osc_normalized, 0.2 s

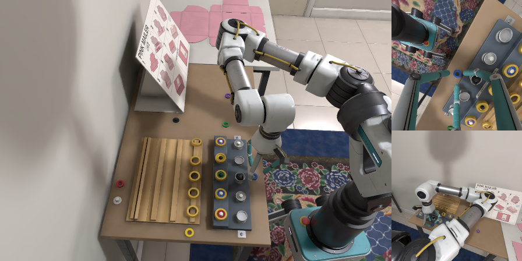R 371 -90 43, 0 0 -100, 98 -20 0, 40, tips 0 -27 200, 23 13 199, -22 13 199. Camera 651 394 907, -10 -61 -79, -99 14 2

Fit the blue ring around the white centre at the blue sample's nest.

[-0.002, -0.002, -0.007, -0.004, 0.001, 0.008, 0.55, 0.000, 0.000, 0.000, 0.000, 0.000, 0.000, 0.000, 0.000, 0.000]
